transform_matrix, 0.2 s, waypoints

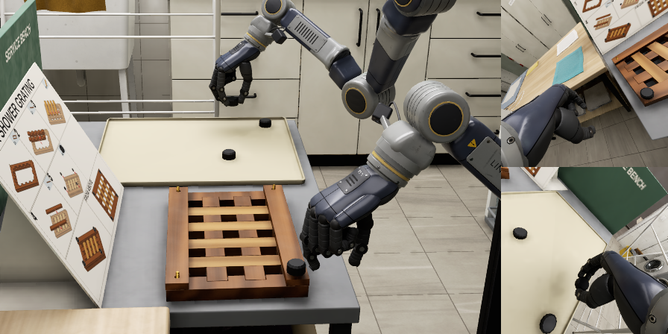R 383 -553 954, 0 0 -100, 100 4 0, 22, tips 15 28 124, 24 64 126, 6 66 125, -10 41 57, -21 41 52. L 420 310 1023, 0 0 -100, -100 0 0, 25, tips 14 -19 125, 15 -75 126, 7 -44 74, -10 -40 66, -21 -39 60. Base. Camera 733 1140 1545, -21 -89 -41, -98 22 2
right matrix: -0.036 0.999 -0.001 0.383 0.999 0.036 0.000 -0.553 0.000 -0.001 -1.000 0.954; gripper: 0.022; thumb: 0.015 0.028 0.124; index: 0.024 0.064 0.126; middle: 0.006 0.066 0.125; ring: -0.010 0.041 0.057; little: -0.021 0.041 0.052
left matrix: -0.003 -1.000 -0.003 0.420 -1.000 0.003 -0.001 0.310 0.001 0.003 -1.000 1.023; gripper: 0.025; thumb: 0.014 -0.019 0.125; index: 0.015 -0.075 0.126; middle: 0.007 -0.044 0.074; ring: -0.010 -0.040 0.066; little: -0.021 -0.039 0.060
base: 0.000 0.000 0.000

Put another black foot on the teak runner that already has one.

right matrix: -0.028 1.000 -0.001 0.383 1.000 0.028 0.000 -0.548 0.000 -0.001 -1.000 0.954; gripper: 0.008; thumb: 0.016 0.039 0.122; index: 0.023 0.057 0.123; middle: 0.006 0.061 0.123; little: -0.021 0.041 0.051
left matrix: -0.012 -1.000 -0.002 0.420 -1.000 0.012 -0.001 0.310 0.001 0.002 -1.000 1.023; thumb: 0.015 -0.020 0.125; middle: 0.007 -0.043 0.074; little: -0.021 -0.039 0.059
base: 0.001 0.000 0.001
